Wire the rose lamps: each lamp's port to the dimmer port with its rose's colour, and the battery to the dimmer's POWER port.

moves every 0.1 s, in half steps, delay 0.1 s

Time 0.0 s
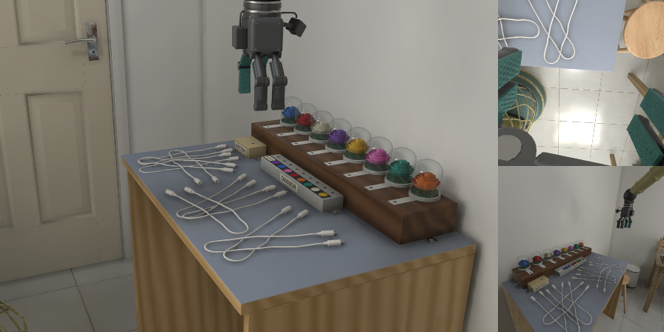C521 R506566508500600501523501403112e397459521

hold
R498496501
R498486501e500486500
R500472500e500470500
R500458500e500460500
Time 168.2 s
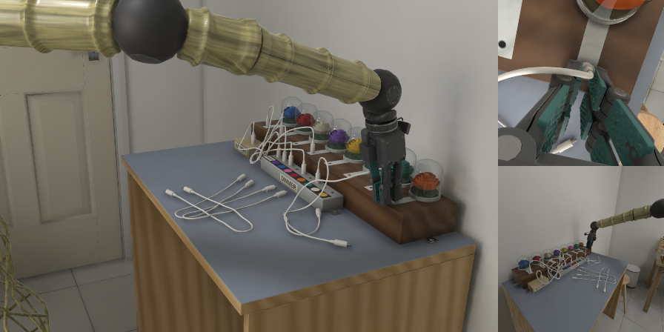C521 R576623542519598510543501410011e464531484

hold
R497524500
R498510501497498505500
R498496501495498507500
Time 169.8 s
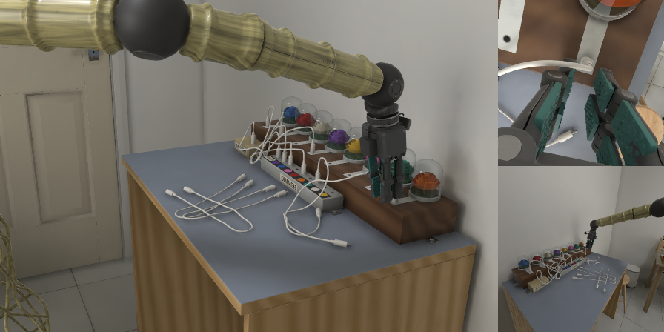C521 R574620541516598508543500410022e463528483

R459452489497518510500
R454460496495536519500
R447466511492556529500
R447476526494572538529e512488544
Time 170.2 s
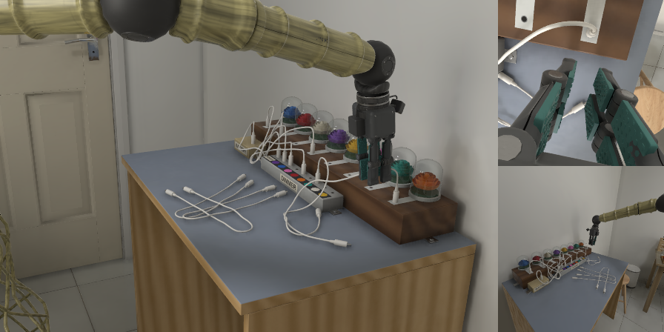C521 R566609539510599504530501405022e461520477

R450490537499580541500e517508550
R455508543505580542500e517530545
R462518545510580543500e512542531
R466524544519582541500e507550505
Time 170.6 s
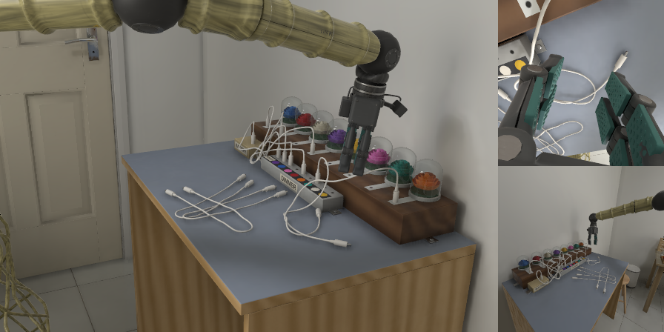C521 R555607546483598506474501404051e464520485

R469526542523582536500e495546474
R471528538529582531500e484546441
R470530533534582527500
R471532528539582520500
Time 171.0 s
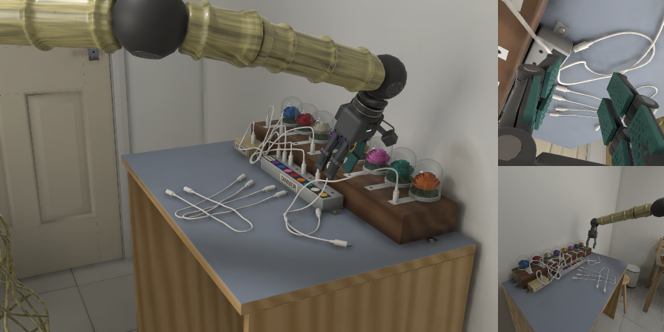C521 R548613555470588537422501437051e463530480

R471538525541582514500
R475538517540578509500e439550380
R482540509538570503500e439556396
R491532502530554499500e452546426
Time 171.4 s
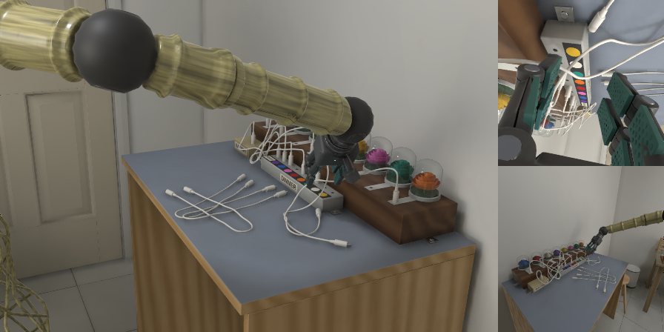C521 R544619560490572568401501485051e453538457

R496522498520538497500
R496514498512520499500
R499504498506508498500
R500502500502502499500
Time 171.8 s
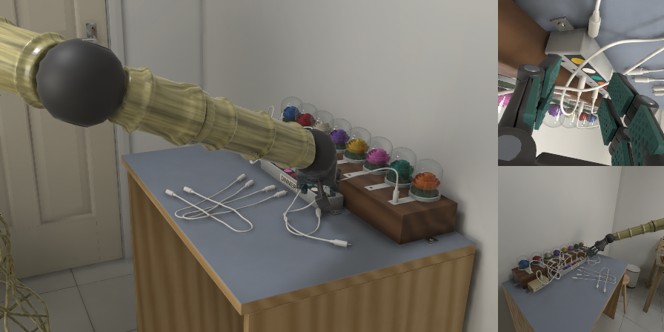C521 R542625561517558580402500522051e445545446

hold
hold
R501520494496488501469
R501540489491478502500
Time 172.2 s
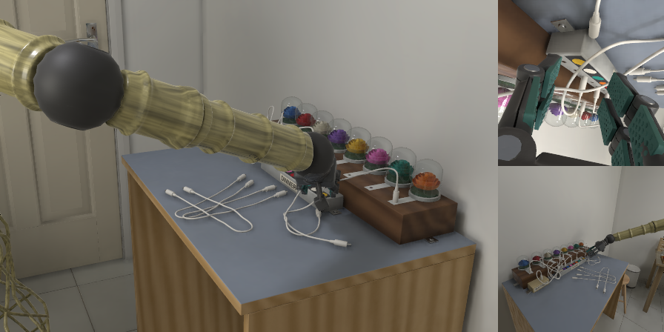C521 R542626560519557580403500523051e445545445

R501548492493480501500
R500542497496486501500
R499534498
R498524501
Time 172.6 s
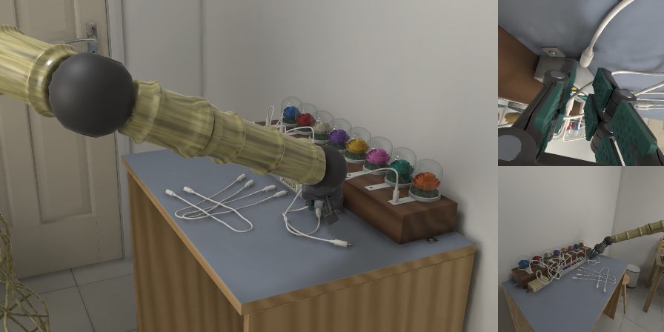C521 R542635558507561579400500509020e448550451

R498518501e500516503
R498512501
hold
R500502500
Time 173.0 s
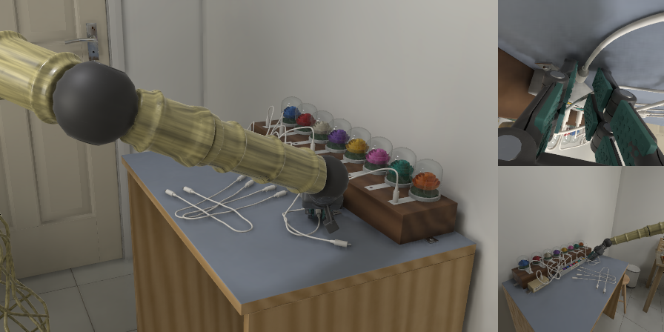C521 R542639558506561579400500508020e448553452

R500502500499500498480
hold
hold
hold
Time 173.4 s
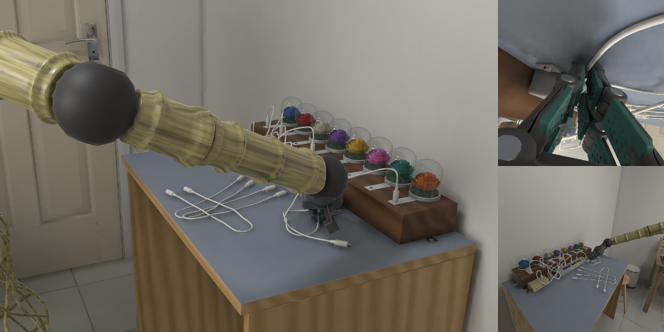C521 R542639558507561579400501508005e448553452

R499500498498500501500
R499498488496500501500
R499498476494500502500
R498498466493500501500
